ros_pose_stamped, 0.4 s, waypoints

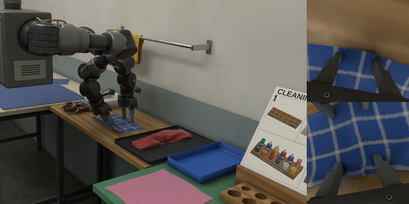R 468 -38 17, 51 0 -86, 0 -100 0, 56. L 579 -39 15, 7 0 -100, 0 -100 0, 56. Base. Camera -409 -1453 598, 61 75 -27, 78 -62 5
right_pose: {position: {x: 0.4680, y: -0.0381, z: 0.0171}, orientation: {x: -0.965, y: -0.002, z: -0.263, w: 0.000}}
right_gripper: {position: 0.0559}
left_pose: {position: {x: 0.5795, y: -0.0385, z: 0.0150}, orientation: {x: -0.999, y: 0.001, z: -0.037, w: 0.000}}
left_gripper: {position: 0.0564}
base: {forward: 0.0000, left: 0.0000, turn_left: 0.000}

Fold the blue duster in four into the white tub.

right_pose: {position: {x: 0.4689, y: -0.0384, z: 0.0140}, orientation: {x: -0.965, y: -0.002, z: -0.261, w: 0.000}}
right_gripper: {position: 0.0556}
left_pose: {position: {x: 0.5796, y: -0.0386, z: 0.0108}, orientation: {x: -0.999, y: 0.001, z: -0.037, w: 0.000}}
left_gripper: {position: 0.0535}
base: {forward: 0.0001, left: 0.0000, turn_left: -0.001}
